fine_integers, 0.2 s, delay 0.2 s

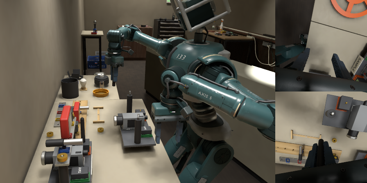R 382 -159 245, 1 0 -100, -38 93 -1, 15. L 249 359 202, 0 1 -100, 100 2 0, 57. Base. Camera 480 1034 628, -17 -92 -35, -99 17 4
38231,-15870,24477,-5992,30701,-68,1460,24906,35884,20247,-21935,-22419,-123,5743,0,0,0

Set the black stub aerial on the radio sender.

28600,-9253,20503,-15639,27174,90,1214,24904,35888,20261,-21940,-22427,-127,5743,-25,-2,0
